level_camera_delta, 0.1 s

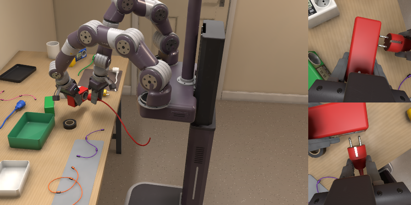R -240 874 1464, -17 98 10, 50 0 86, 30. L -345 885 1465, 22 91 37, 86 0 -51, 49. Base. Camera 1766, 2 51 86, 100 -4 0

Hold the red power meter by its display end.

R500500500500500500491 L500499500500500500490 B500500500
